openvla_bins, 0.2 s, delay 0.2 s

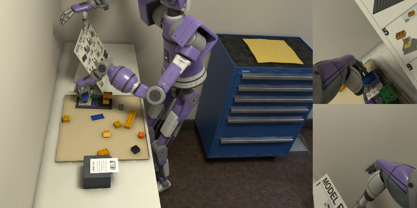R -439 -421 1722, -44 80 40, -77 -11 -63, 96, tips 15 -12 123, 21 106 124, 4 106 125, -13 107 122. L -380 -50 1726, -11 78 62, 99 8 8, 27, tips 15 -26 124, 24 -68 125, 6 -67 125, -10 -43 56. Base. Camera 1990, 11 -78 -62

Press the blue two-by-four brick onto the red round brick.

128 128 128 128 128 128 255 128 128 128 128 128 128 128 128 128 128 128 128 128 127 128 128 126 127 32 128 128 128 128 128 128 128 128 128 128 128 128 128 128 128
